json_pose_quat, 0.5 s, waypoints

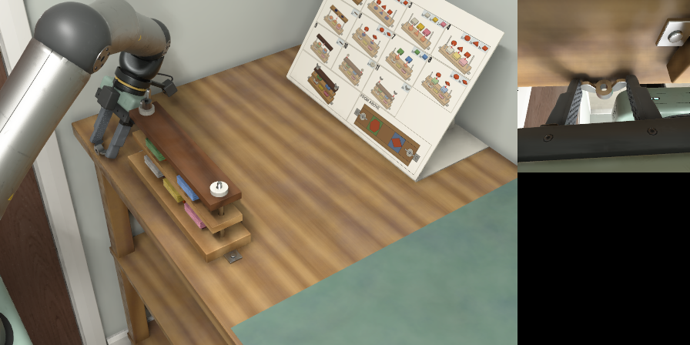R 406 281 837, -56 -6 -83, 11 -99 0, 50. Camera 90 -766 1662, 41 64 -65, 84 -54 0
{"arm": {"position": [0.406, 0.281, 0.837], "rotation": [0.016, 0.954, 0.055, -0.294], "gripper": 0.050}}

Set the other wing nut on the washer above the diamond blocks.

{"arm": {"position": [0.404, 0.283, 0.853], "rotation": [0.016, 0.956, 0.050, -0.290], "gripper": 0.039}}
